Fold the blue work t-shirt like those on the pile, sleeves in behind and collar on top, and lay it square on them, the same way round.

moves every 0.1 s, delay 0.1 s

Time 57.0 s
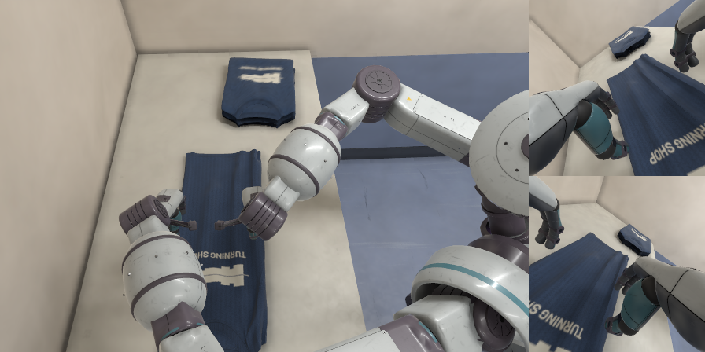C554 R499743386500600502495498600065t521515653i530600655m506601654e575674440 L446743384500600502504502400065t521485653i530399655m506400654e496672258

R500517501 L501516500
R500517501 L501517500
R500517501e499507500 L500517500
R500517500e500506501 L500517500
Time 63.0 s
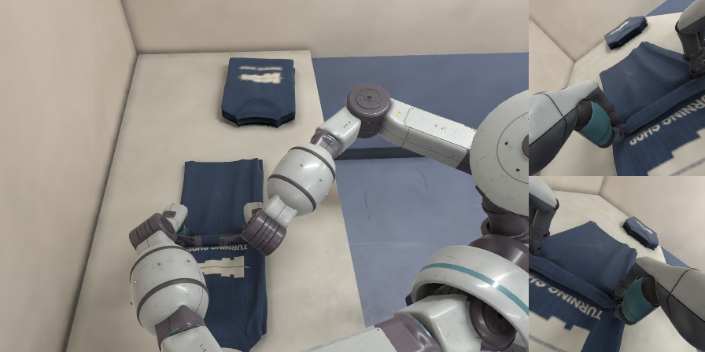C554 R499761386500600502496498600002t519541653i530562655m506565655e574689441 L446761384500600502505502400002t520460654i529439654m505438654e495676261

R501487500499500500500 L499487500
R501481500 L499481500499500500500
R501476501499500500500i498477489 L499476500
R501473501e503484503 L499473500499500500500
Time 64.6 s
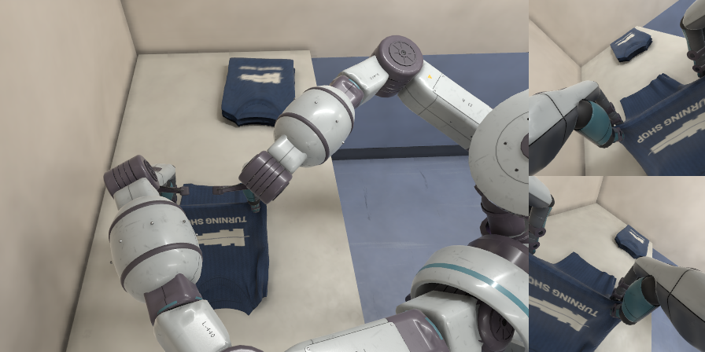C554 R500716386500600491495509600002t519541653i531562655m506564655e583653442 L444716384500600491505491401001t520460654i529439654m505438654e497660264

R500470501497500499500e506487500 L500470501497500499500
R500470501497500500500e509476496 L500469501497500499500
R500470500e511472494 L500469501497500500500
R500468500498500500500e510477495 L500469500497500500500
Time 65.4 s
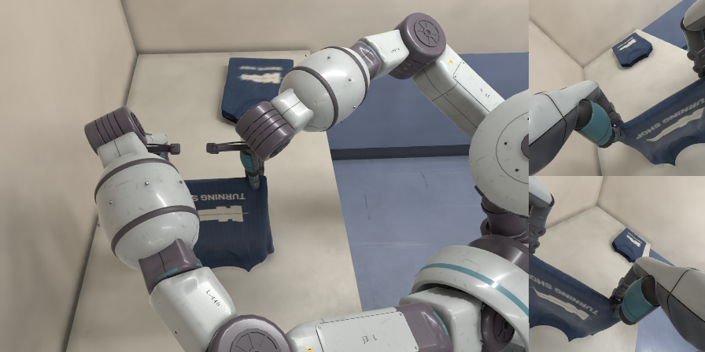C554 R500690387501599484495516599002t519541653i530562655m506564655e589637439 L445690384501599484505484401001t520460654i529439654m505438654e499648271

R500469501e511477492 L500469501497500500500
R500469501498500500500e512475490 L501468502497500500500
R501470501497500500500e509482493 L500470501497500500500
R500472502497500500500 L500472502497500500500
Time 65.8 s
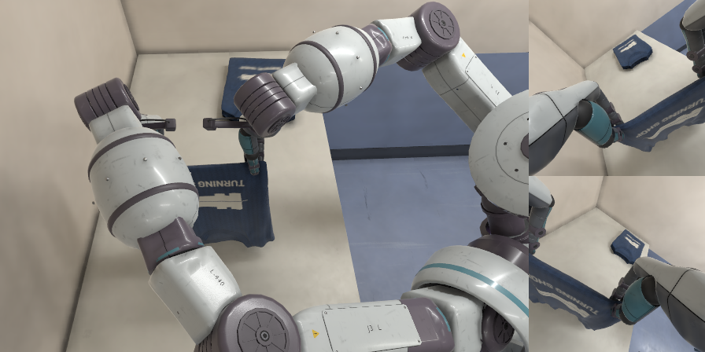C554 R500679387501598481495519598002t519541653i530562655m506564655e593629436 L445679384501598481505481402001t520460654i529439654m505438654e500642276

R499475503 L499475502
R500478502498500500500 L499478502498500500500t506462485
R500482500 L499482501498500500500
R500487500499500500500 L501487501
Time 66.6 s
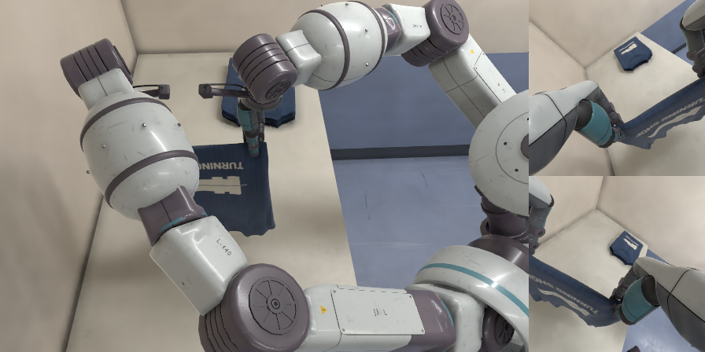C554 R500663388501597476496524597002t519540653i530562655m506564655e595625434 L445663385501597476505476403001t520460654i529439654m505438654e503634284

R500499500499500500500
hold
hold
hold
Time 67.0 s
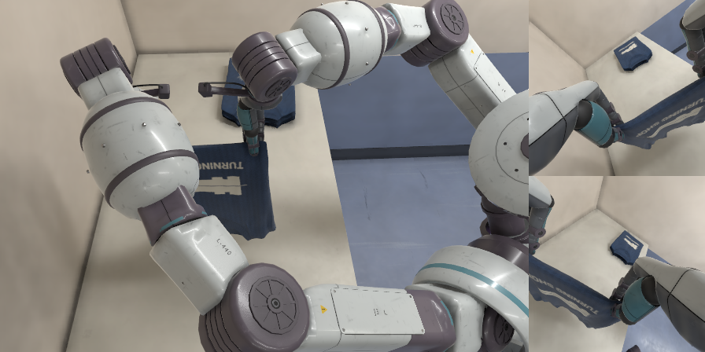C554 R500663388501597476496524597002t519540653i530562655m506564655e595625434 L445663385501597476505476403001t520460654i529439654m505438654e503634284

hold
hold
hold
hold
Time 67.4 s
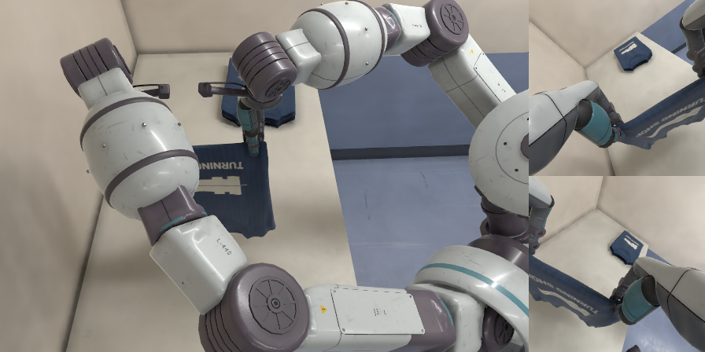C554 R500663388501597476496524597002t519540653i530562655m506564655e595625434 L445663385501597476505476403001t520460654i529439654m505438654e503634284

hold
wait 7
B500499500
B502497499
B505493498
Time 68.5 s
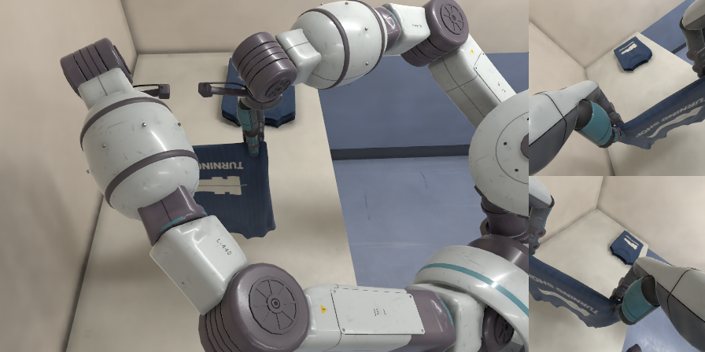C554 R500663388501597476496524597002t519540653i530562655m506564655e595625434 L445663385501597476505476403001t520460654i529439654m505438654e503634284

B508488498
B510484497
B512480496
R501500502 B515476495
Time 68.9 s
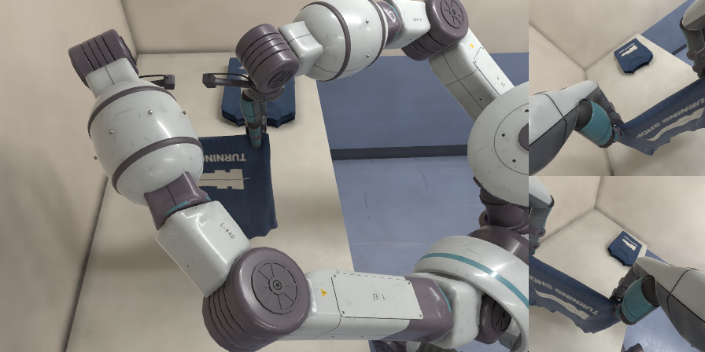C554 R501663395501597476496524597002t519540653i530562655m506564655e597625439 L446663393501597476504476403001t520460654i529439654m505438654e504634290

B517473495
B519470494
B521467493
B522465492
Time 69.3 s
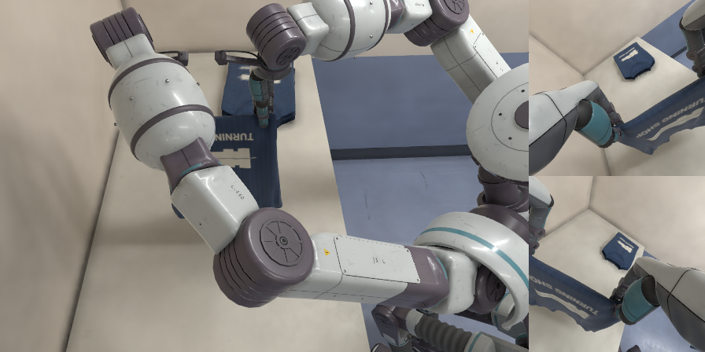C554 R506663412500597476498524597002t519540653i530562655m506564655e601625454 L450663410500597476503476403001t520460654i529439654m505438654e506634305

B523464492
B524462492
B524461492
B524461492
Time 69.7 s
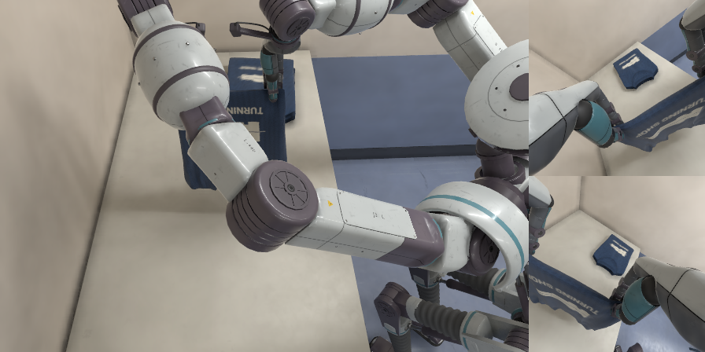C554 R511663434500597476500524597002t519540653i530562655m506564655e608625473 L456663434500597476500476403001t520460654i529439654m505438654e509634327

B524462492
B524462493
B523463493
B522465493
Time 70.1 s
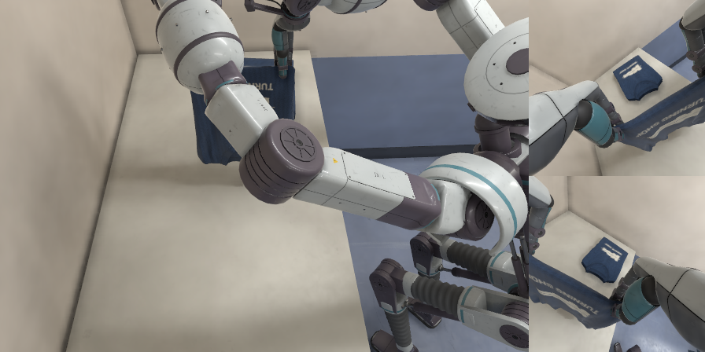C554 R518663457499597476502524597002t519540653i530562655m506564655e616625493 L463663458499597476498476403001t520460654i529439654m505438654e513634350

B521467493
B519470493
B517473494
B515476495
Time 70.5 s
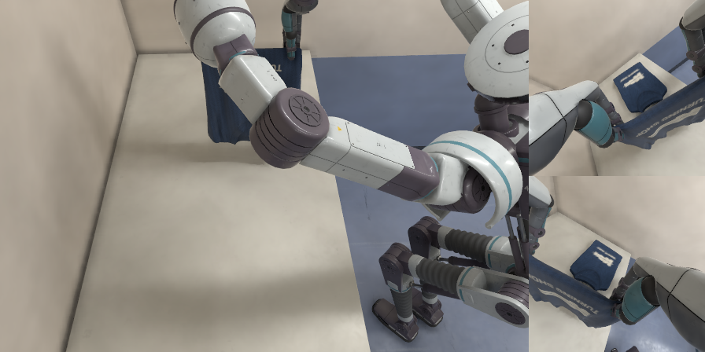C554 R524663476499597476505524597002t519541653i530562655m506564655e622625511 L469663478499597476496476403001t520460654i529439654m505438654e517634369

B513479496
B510484497
B508488497
B505492498
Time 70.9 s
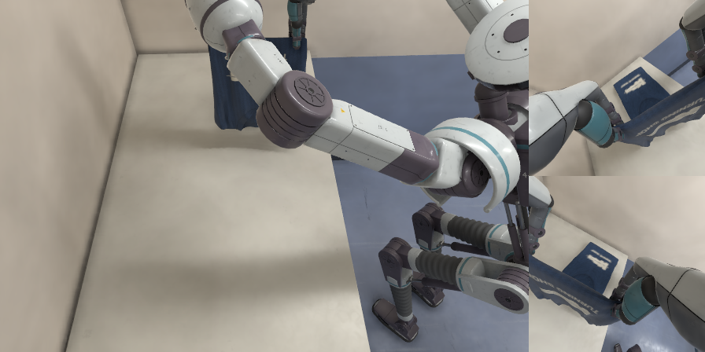C554 R528663487498597475506525597002t518541653i530562655m506564655e627625521 L473663490498597476495476403001t520460654i529439654m505438654e520634381

B503496499
hold
hold
hold
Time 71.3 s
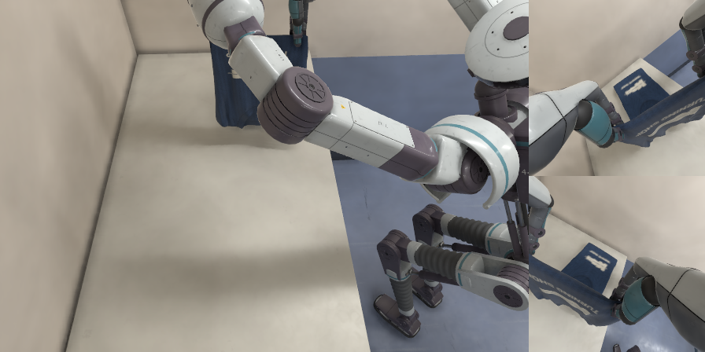C554 R528663489498597476506524597002t518540653i530562655m506564655e628625524 L473663492498597476495476403001t520460654i529439654m505438654e520634385

hold
hold
hold
hold
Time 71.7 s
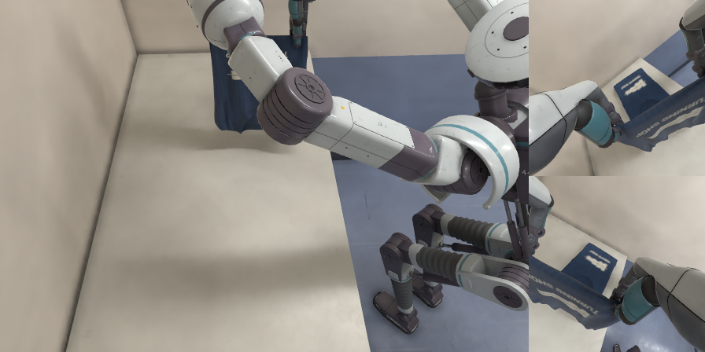C554 R528663488498597476506524597002t518541653i530562655m506564655e628625524 L473663491498597476495476403001t520460654i529439654m505438654e520634385

R500500498 L500500497
R500500495500499500500 L500500493500499500500 B501501497
R501500491500498500500 L500500488 B503503493
R501500487500498500500 L500499484500498500500 B505504489
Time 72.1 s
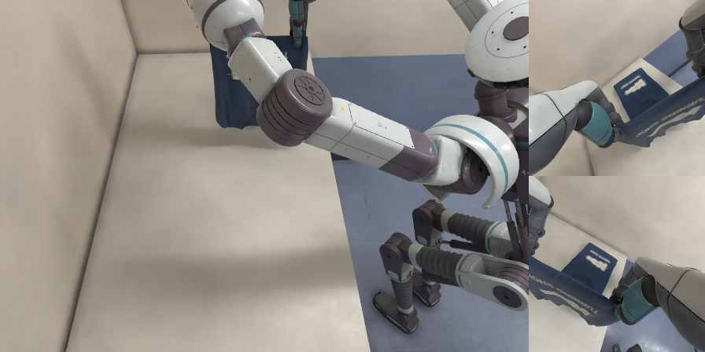C554 R528663488498597476506524597002t518541653i530562655m506564655e628625524 L473663491498597476495476403001t520460654i529439654m505438654e520635384

R500500484500497500500 L500500479500497500500 B506505486
R500500481500497500500 L500501475500497500500 B508506484
R501500478499496500500 L501500471500496499500 B509507481
R501500475499496500500 L501499468500496499500 B509508480
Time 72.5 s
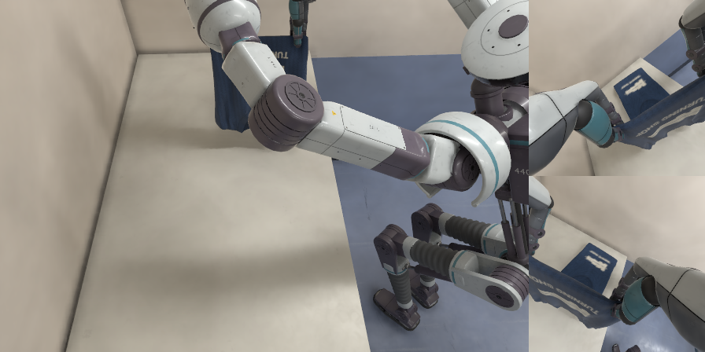C554 R528663488498597476506524597002t518541653i530562655m506564655e628624524 L473663491498597477495477403001t520460654i529439654m505438654e516636382

R501500476500496500500 L500500467499496500500 B510508478
R502500474500495499500e496495489 L501500466499496500500 B510508478
R502500474499495499500 L501500466500495499500 B510508478
R502499475499496500500 L501499467500496500500 B510507478
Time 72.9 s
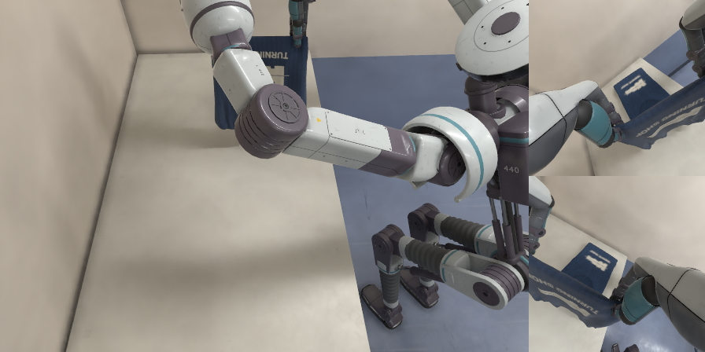C554 R528663488499597476505524597002t518540653i530562655m506564655e628623525 L473663491498597476495476403001t520460654i529439654m505438654e509640380

R501499476500496500500 L501499469499496500500 B509507479
R501500480500496500500 L501500473499496500500 B508507482
R501500482500497500500 L501500476500497499500 B507506484
R501500484500497500500 L500499479500498499500 B506505487
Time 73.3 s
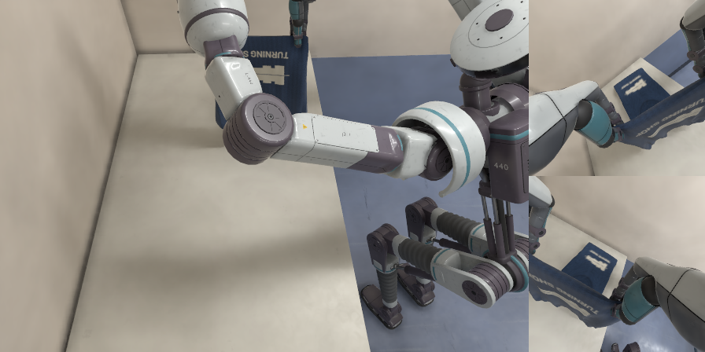C554 R528663488499597476506524597002t518540653i530562655m506564655e628622526 L473663491498597477495476403001t520460654i529439654m505438654e502646380

R501500488 L501499485 B505503490
R501499494499499500500 L501499491499499500500 B503502494
R501499498
L501499499
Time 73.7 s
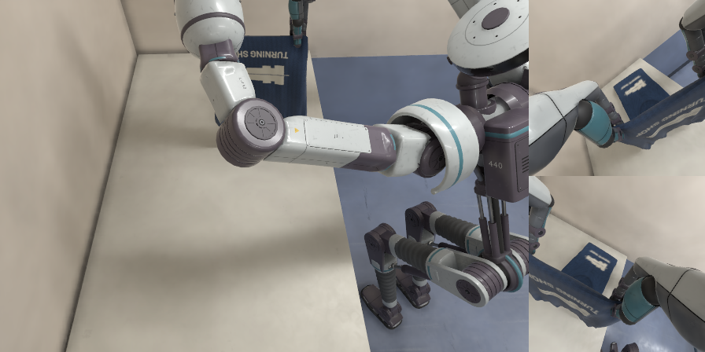C554 R528663489499597476506524597002t518540653i530562655m506564655e628622526 L473663491498597476495476403001t520460654i529439654m505438654e499649381

hold
hold
R500500500
hold
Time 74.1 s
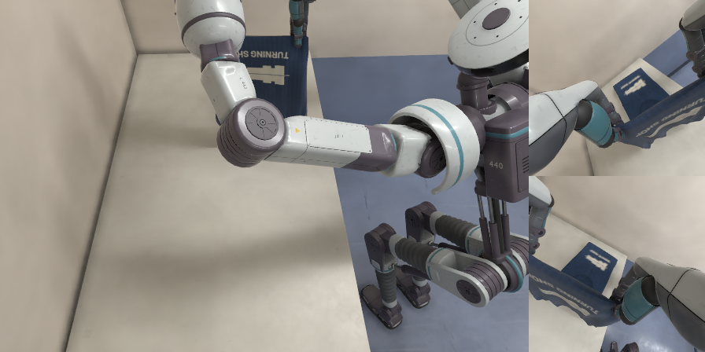C554 R529663488499597475506525597002t518540653i530562655m506564655e628622526 L473663491498597476495476403001t520460654i529439654m505438654e499649381

hold
hold
hold
hold
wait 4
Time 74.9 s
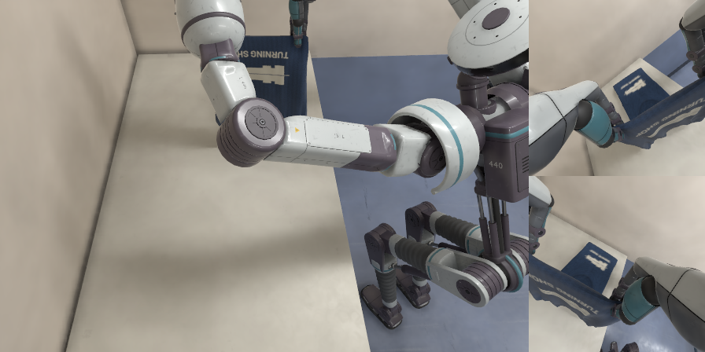C554 R529663488499597475506525597002t518540653i530562655m506564655e628622526 L473663491498597476495476403001t520460654i529439654m505438654e499649381

hold
R500501500e502496498 L500501500
R499502501e503493496 L499502501
R497503503e503493496 L497504503
R496505506501499500500e502495497 L495506505501499500500
R494510510e501500500 L493511508
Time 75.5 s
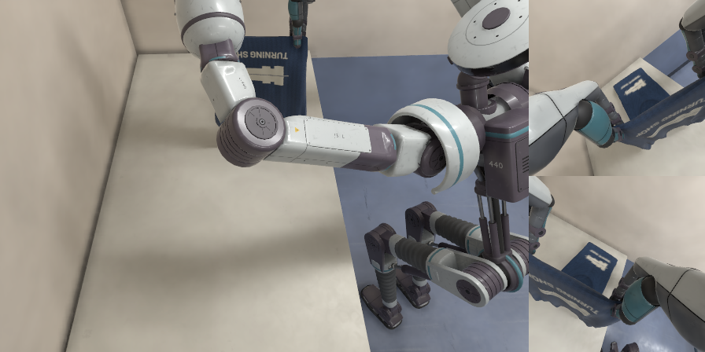C554 R528664489499597475506525597002t518540653i530562655m506564655e629620525 L473664492498597476495476403001t520460654i529439654m505438654e499649381

R493514512501499500500 L492515511501499500500
R494517515502499500500 L494518515
R496518517 L496519517501500500500
R498519518 L498519518502500500500
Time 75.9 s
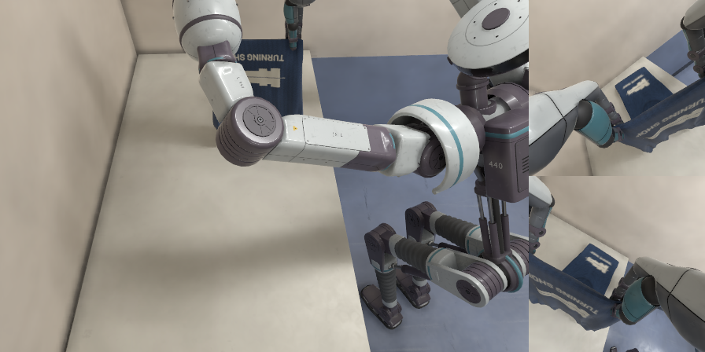C554 R525669494499597478504522597002t519541653i530562655m506564655e628621526 L470670496499597477496477403001t520460654i529439654m505438654e498650383

R499520519501500501500 L499519519
R499520519 L499519519
R500520519501500500500e502514515 L499520519501500500500
R500519520e501515515 L499520519
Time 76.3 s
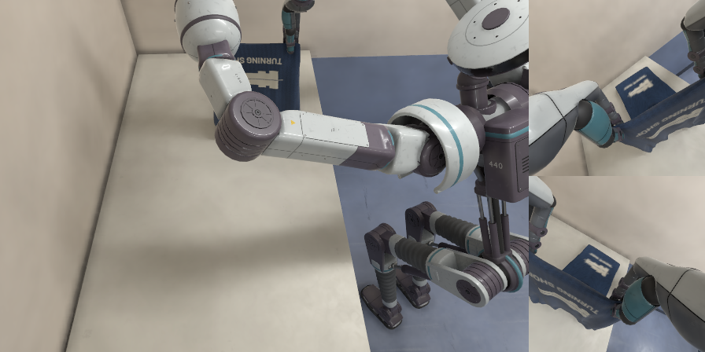C554 R525678501499598479504521598002t519541653i530562655m506564655e629626531 L469678504499598478496478402001t520460654i529439654m505438654e497650387

R500520520 L500520520
R500519520 L500519520501500500500
R501519521 L501519520
R501518521 L501519520
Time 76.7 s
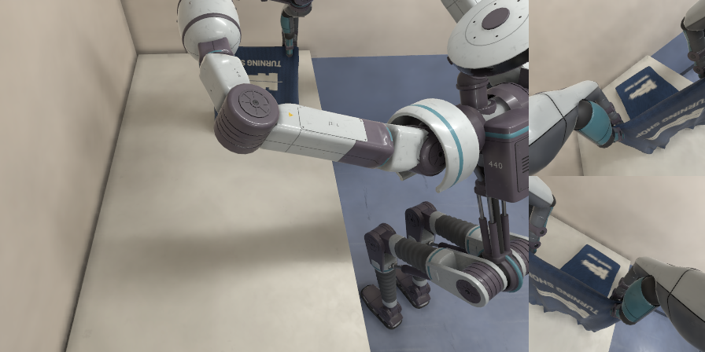C554 R524685509500598479504521598002t519541653i530562655m506564655e630632538 L469686512499598479496479402001t520460654i529439654m505438654e496650393

R501519521501500500500 L501519521
R502519521 L501519521
R502519521e508507511 L501518521501500500500
R502519522e507508511 L502518522
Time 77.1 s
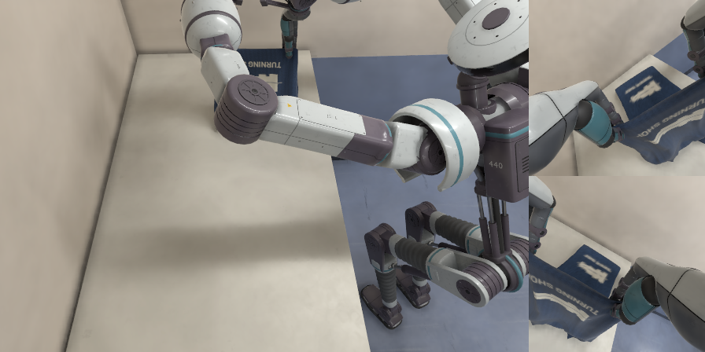C554 R525695519500598480504520598002t519541653i530562655m506564655e632637543 L470695522500598479496479402001t520460654i529439654m505438654e495649399

R502518521e505516514 L502519521
R502519521e504519515 L502519521
R501519522 L501519521
R501518522 L501519521
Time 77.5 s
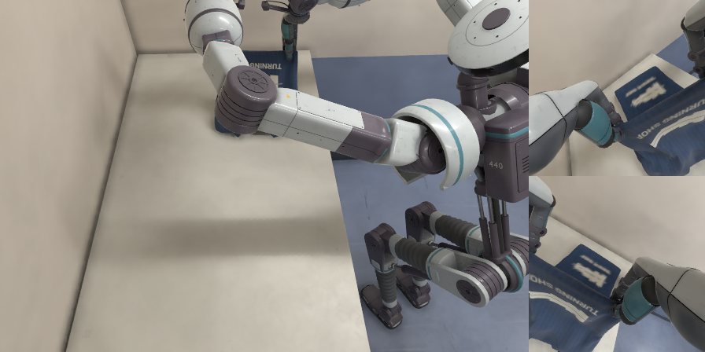C554 R526703528500598480504520598002t519541653i530562655m506564655e634643548 L471703531500598480496480402001t520460654i529439654m505438654e495649407

R502519521501500501500 L502518521
R502519520 L502518520501500500500
R502519520 L501519520
R501519521501500500500 L500520520502500500500
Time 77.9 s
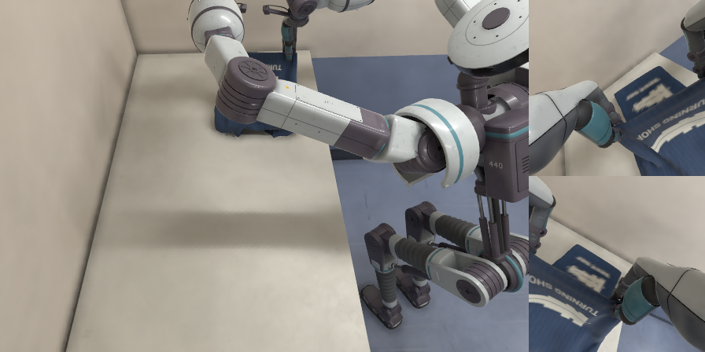C554 R526711537499598481504519598002t519541653i530562655m506564655e636648553 L471711540500598480496480402001t520460654i529439654m505438654e495650416

R501519521e504507506 L501520520
R501519520 L501519520
R502519520501500500500 L501519520
R502520520 L502519520501501501500
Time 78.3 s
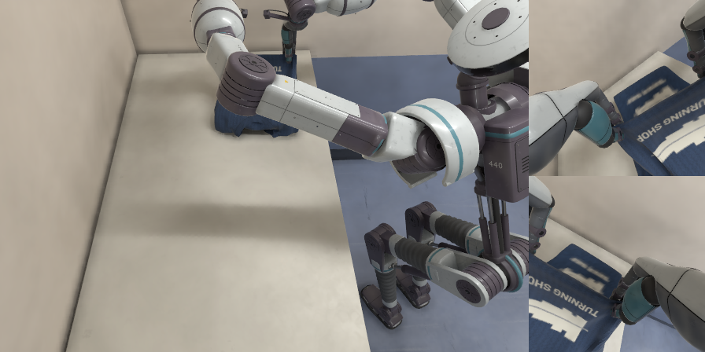C554 R527719546499598481504519598002t519541653i530562655m506564655e638652556 L472719548500598481496481402001t520460654i529439654m505438654e495652424

R502520521 L501519520
R501519520501500500500 L501519520501500500500
R501519520 L501519520
R501519520e504508505 L502519520502500500500
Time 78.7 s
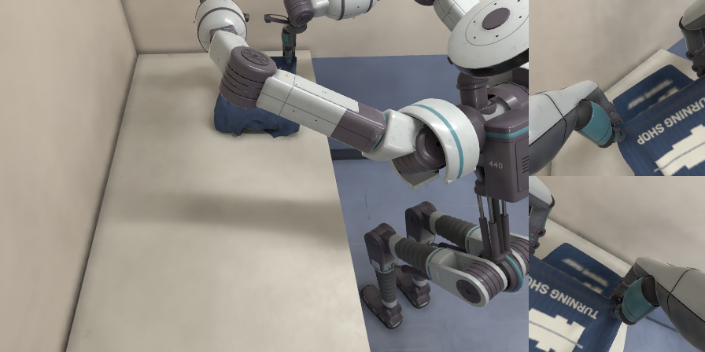C554 R528728555500598482504518598002t519541653i530562655m506564655e639657559 L472728557500598482496482402001t520460654i529439654m505438654e495655433

R502518521501500501500 L501519521
R502517521502500501500 L501518521
R502517522 L501517521501500501500
R501517522501500500500 L501517521502500501500
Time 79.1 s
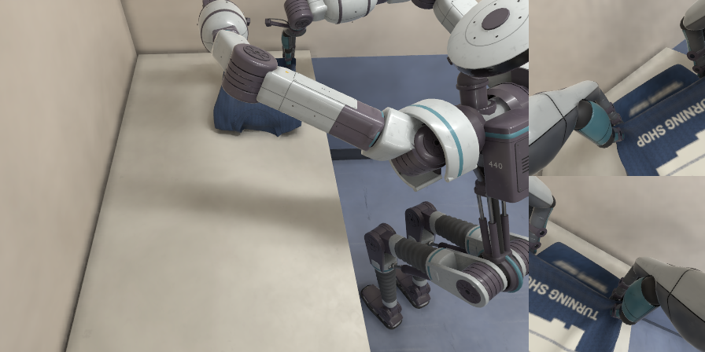C554 R528735564499599484504516599002t519541653i530562655m506564655e641661561 L473736566500599483496483402001t520460654i529439654m505438654e496658442

R501516521501500500500 L501515522
R501514520 L501514520502500500500
R501512518501500500500 L502512518
R501509515e502501501 L501509514
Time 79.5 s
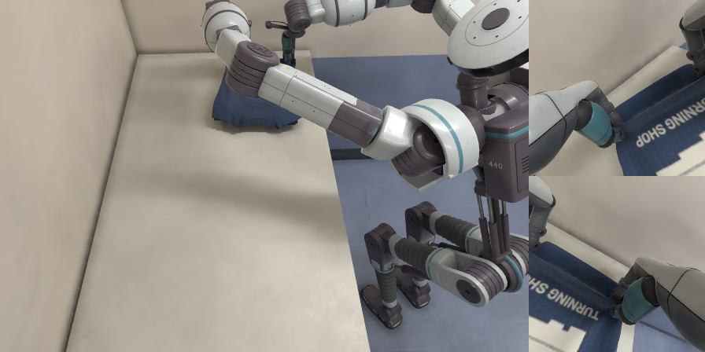C554 R529742572500599485504515599002t519541653i530562655m506564655e642666563 L474742574499599485496485401001t520460654i529439654m505438654e498663450

R501506510e501501501 L501506510
R501503506501500501500 L500503506501500500500
L500503504
R500503502501500500500
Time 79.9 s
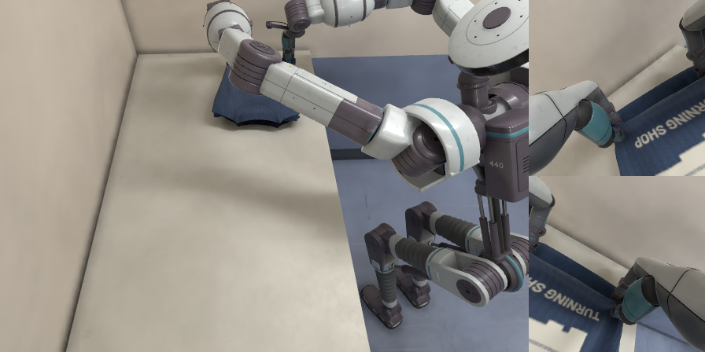C554 R529745577499599485504515599002t518541653i530562655m506564655e642668564 L474745580500599486496486401001t520460654i529439654m505438654e499664455

hold
hold
hold
R500501501
hold
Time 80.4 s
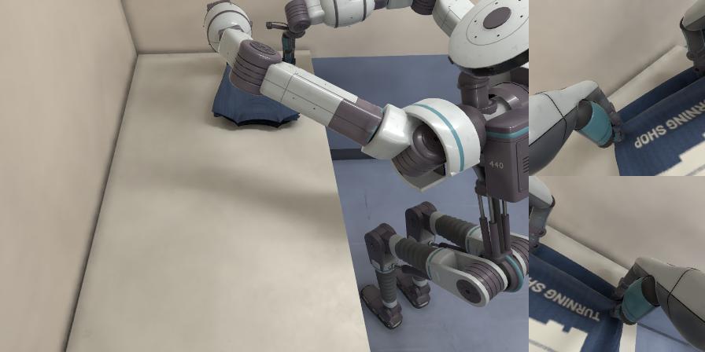C554 R529745578499599486504514599002t518541653i530562655m506564655e642668564 L474745580500599486496486401001t520460654i529439654m505438654e499665455

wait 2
R500501502 L500502502
R500502504 L500502504
R500503506 L500503506501500500500
R501503508501500500500 L500503508
R501503509 L500503508501500500500
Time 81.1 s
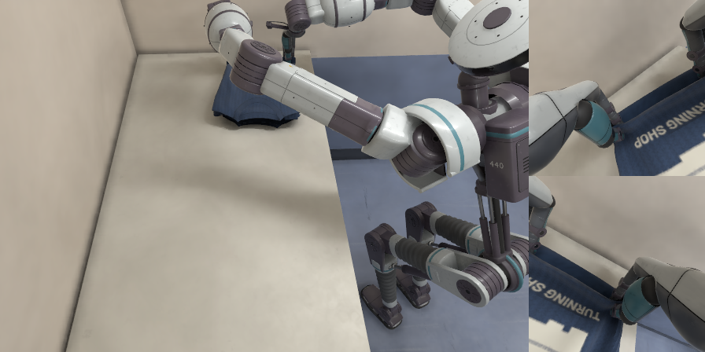C554 R529746579499599486504514599002t518540653i530562655m506564655e642668564 L474746582500599486496486401001t520460654i529438654m505438654e499665456

R501504510501500500500 L500503509
R500504510 L500504509501500500500
R500504509501500500500 L500505509
R500504507 L500505507501500500500
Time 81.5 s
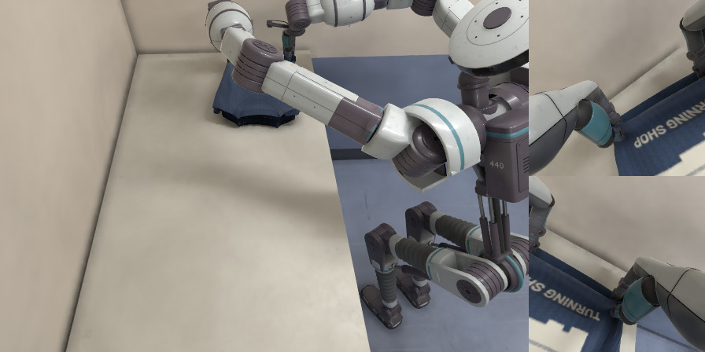C554 R529746583499599487504513599002t518540653i531562655m506565655e643669564 L474746585500599487496487401001t520460654i529438654m505438654e500666459

R500503506 L500504505
hold
R500503503
hold
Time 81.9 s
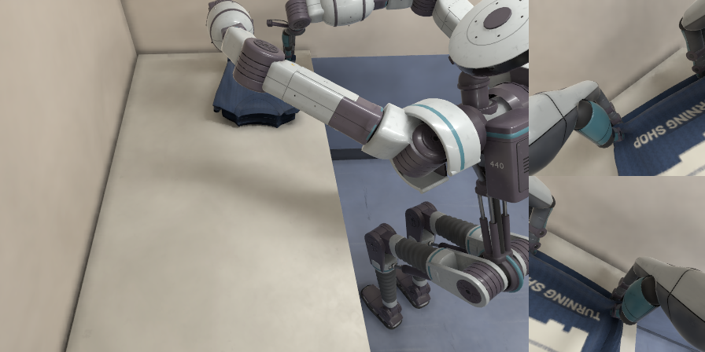C554 R529746584499599487504513599002t518540653i530562655m505565655e643669564 L475746586500599488496488401001t520460654i529438654m505438654e501667461

hold
R500500503502500500500t506532489i498482492m501491495 L499501503t505467488i500518492m502507496
R500497504t504513496i499503500m500506499 L499498504501500500500t503486495i501497500m501493499
R500497505502500500500t503491500i499520501m500517500 L500498504502500500500t502508499i502481502m501479501
R500498505t502482500i499525500m500521499 L500498504t502517499i502473500m500474500
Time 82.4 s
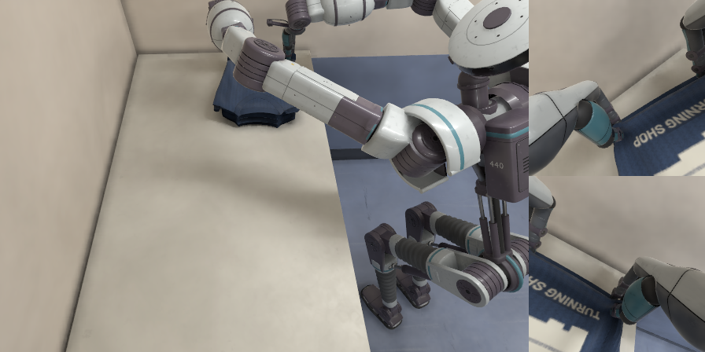C554 R530745585499599488504512599005t519542653i531566656m505569655e643669564 L475745587500599488496488401004t519458653i527434655m506433654e501667461

R500498503502500500500t502479500i499526498m501518499 L499498503502500500500t502521500i502474498m500478500
R500498502503500500500t501487500i499516499m500514500 L500498503503500500500i501484498
R500499502t500497500i500506500m500507501 L500499502t500504500i501495499m500496500
R500499503502500500500m500503500e498495498 L500499502502500500500
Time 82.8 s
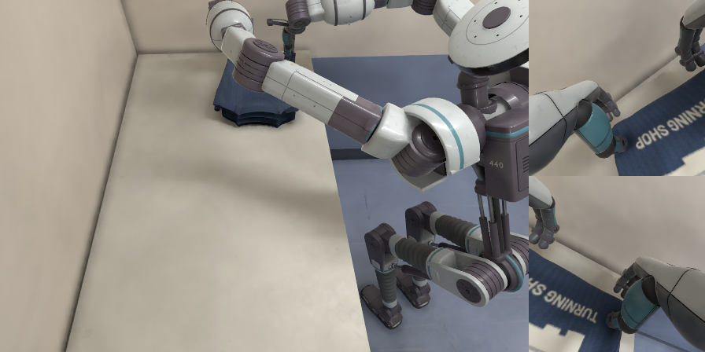C554 R530745586499600492504508600049t522523653i529593654m506591654e643668564 L475745589500600491496491400049t522477653i530407654m506408654e501667461

R500499503503500500500 L500498503503500500500
R500497502503500500500i500499500 L500497502503500500500
R500495502502500500500 L500495502502500500500
R501493502502500499500 L500494502502500500500t500499500
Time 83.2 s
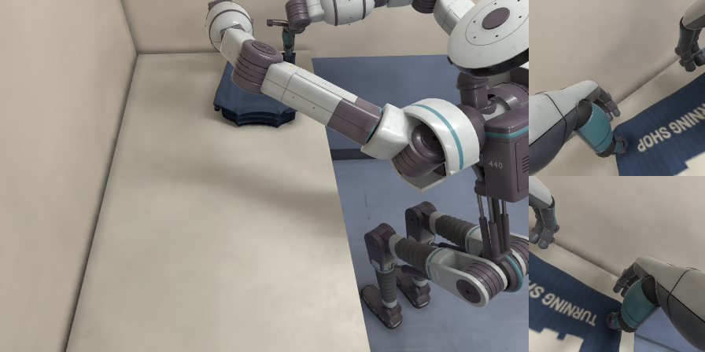C554 R530744588499600495504505600048t521524653i530592655m506592654e643666564 L474744590500600495496495400048t521477653i530408654m506408654e500667459

R501491501 L500491502
R500487500 L500487500
R499483498 L500483498
R500480497 L500480496
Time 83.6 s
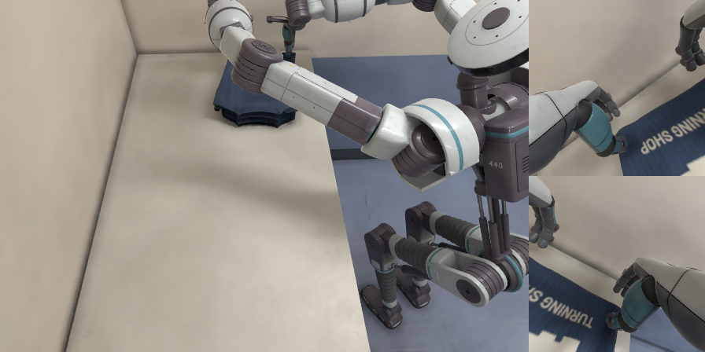C554 R530739588500600496504504600048t521524653i530592655m506592654e643664563 L474739590500600496496496400047t521476653i530408654m506408654e500666459

R500477494499500500500e503487497 L500477494499500499500
R500475492e502485496 L500475492498500499500
R499473488498500500500e501484495 L500474488498500500500
R499473484497500500500 L500472485498500500500
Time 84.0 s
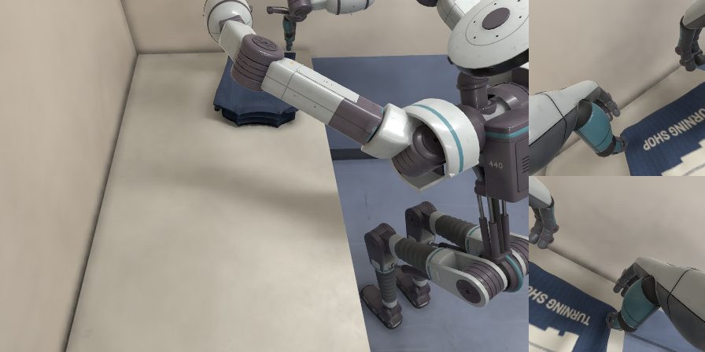C554 R530729585500600495504505600048t521524653i530592655m506592654e643659562 L474729587500600495496495400047t521476653i530408654m506408654e500662456

R499472479497500500500 L499472479497500500500
R499474475498500500500 L499472475497500500500
R499475470498500500500 L499475471497500500500
R499476467497500500500e497485492 L499477467
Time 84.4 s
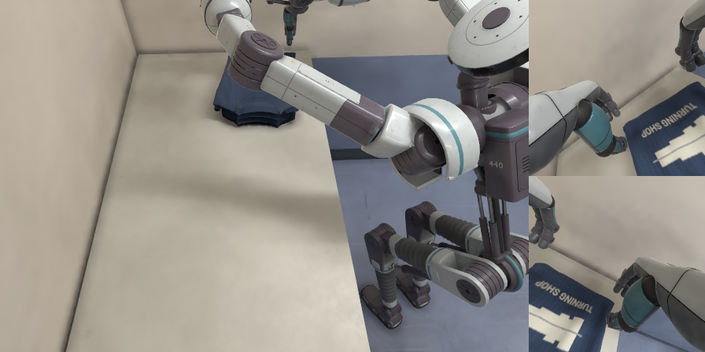C554 R529718576499600492504508600048t521524653i530592655m506592654e644653560 L474718578500600491496491400047t521476653i530408654m506408654e500655449

R499478464e496485491 L499478465497500500500
R498480464497500500500e496486491 L498480463497500500500
R498483465497500499500 L499482465497500499500
R499485468497500499500 L498485468497500499500
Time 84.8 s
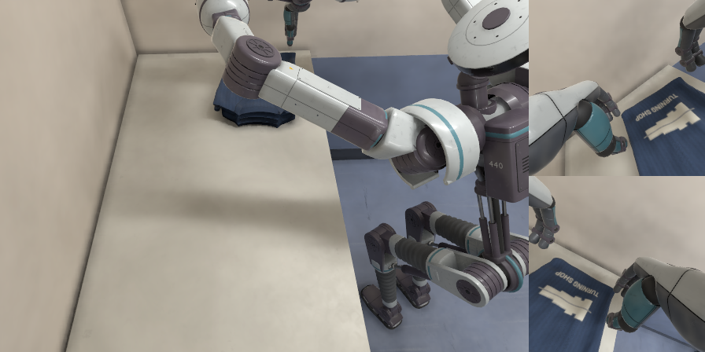C554 R529710562499599489504511599048t521524653i530592655m506592654e642647557 L474709565499599489496489401047t521476653i530408654m506408654e498650435

R499490473 L499489473
R499493478 L499493479
R499495484 L499496485
R499497490 L499497490
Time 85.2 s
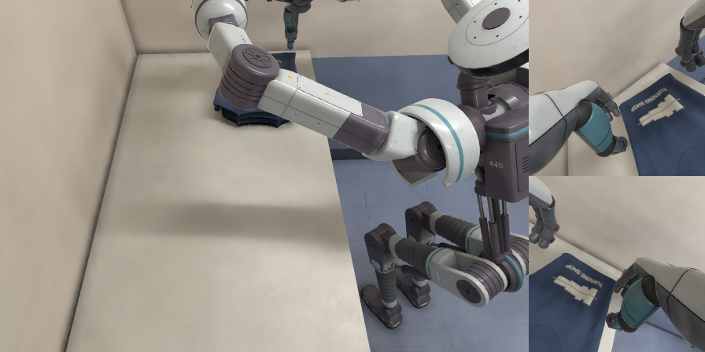C554 R528704549499599487504513599048t521524653i530592655m506592654e640644554 L473704552499599487496487401047t521476653i530408654m506408654e496648424

L500499495
hold
hold
hold
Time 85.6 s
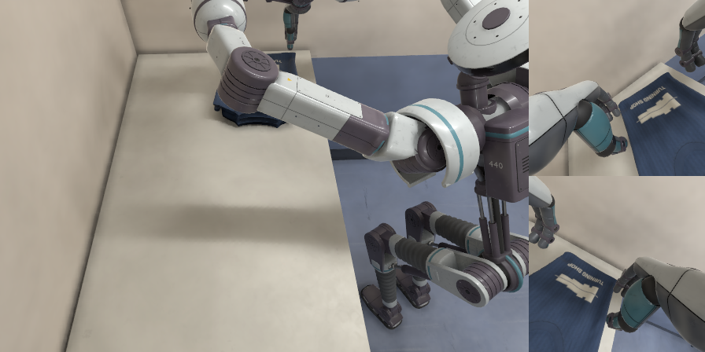C554 R528704548500599486504514599048t521524653i530592655m506592654e639644553 L473704550500599486496486401047t521476653i530408654m506408654e496648422

R500499499t500499500i500502500m500501501 L500499499t500503500i500498500m500497500
R500498497t500495500i500505500m500505501 L500499497t500506500i500494500m500494500
R500497494t500492500i500508500m500508500 L499498494t500509500i500491500m500491500
R500496490t500489500i500510500m500510500e499494496 L499496490t500511500i500490500m500490500
